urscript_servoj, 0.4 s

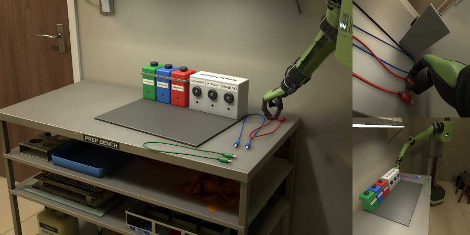R joints -45 58 45 12 81, 82 -721 17, -11 -13 -99, 80 -60 -1, 10, tips 15 35 124, 23 60 125, 5 59 125, -10 41 59. Torso joints 826. Base. Camera 551 985 654, -4 -94 -35, -100 5 0
servoj([-0.7811, 1.0162, 0.7889, 0.2043, 1.4077])
rq_move(228)
set_thumb([0.015, 0.035, 0.124])
set_index([0.023, 0.060, 0.125])
set_middle([0.005, 0.059, 0.125])
set_ring([-0.010, 0.041, 0.059])
set_torso([0.826])
set_base([0.000, 0.000, 0.0000])

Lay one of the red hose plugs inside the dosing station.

servoj([-0.9767, 1.1521, 0.9690, 0.0964, 1.6036])
rq_move(255)
set_thumb([0.019, 0.064, 0.111])
set_index([0.021, 0.045, 0.120])
set_middle([0.005, 0.046, 0.118])
set_ring([-0.010, 0.041, 0.057])
set_base([0.000, 0.000, 0.0001])
